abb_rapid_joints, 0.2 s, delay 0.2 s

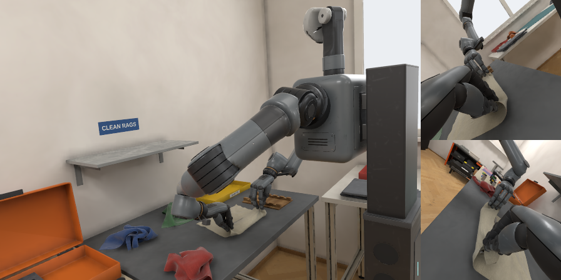R joints 57 65 -107 114 -4 7 54, 378 -37 52, 0 26 -97, 12 96 26, 0, tips 15 43 124, 24 49 124, 6 55 126, -13 48 121. L joints 13 68 -42 104 131 -56 -97, 380 178 39, -4 -44 -90, 7 90 -44, 0, tips 16 -41 124, 24 -55 126, 6 -51 126, -13 -48 121. Torso joints 728. Base. Camera -297 927 502, 69 -71 -13, -72 -69 -8
T_ROB_R: MoveAbsJ [56.6,64.8,-106.9,113.5,-3.6,7.3,54.0], vmax, fine, tool0;
T_ROB_R: g_MoveTo 0.0;
T_ROB_R: Set_thumb [15.2,42.8,124.3];
T_ROB_R: Set_index [23.6,49.0,124.5];
T_ROB_R: Set_middle [5.6,54.5,126.2];
T_ROB_R: Set_ring [-12.7,47.9,120.5];
T_ROB_L: MoveAbsJ [12.9,67.6,-41.9,104.1,130.9,-56.0,-96.7], vmax, fine, tool0;
T_ROB_L: g_MoveTo 0.0;
T_ROB_L: Set_thumb [16.3,-41.3,124.2];
T_ROB_L: Set_index [24.1,-54.6,126.1];
T_ROB_L: Set_middle [5.6,-50.7,126.3];
T_ROB_L: Set_ring [-12.6,-47.9,121.4];
Set_torso [728.4];
Set_base [0.0,0.0,0.0];

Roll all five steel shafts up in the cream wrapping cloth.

T_ROB_R: MoveAbsJ [59.4,62.6,-108.4,107.6,-1.1,15.7,55.3], vmax, fine, tool0;
T_ROB_R: Set_thumb [21.3,76.5,106.8];
T_ROB_R: Set_index [21.7,31.0,115.8];
T_ROB_R: Set_middle [5.6,40.8,119.7];
T_ROB_R: Set_ring [-12.2,48.7,120.5];
T_ROB_L: MoveAbsJ [14.7,67.5,-43.2,102.9,131.7,-56.0,-97.1], vmax, fine, tool0;
T_ROB_L: Set_thumb [21.4,-74.8,107.9];
T_ROB_L: Set_index [22.0,-32.2,116.6];
T_ROB_L: Set_middle [5.6,-38.4,119.3];
T_ROB_L: Set_ring [-13.2,-48.6,121.2];
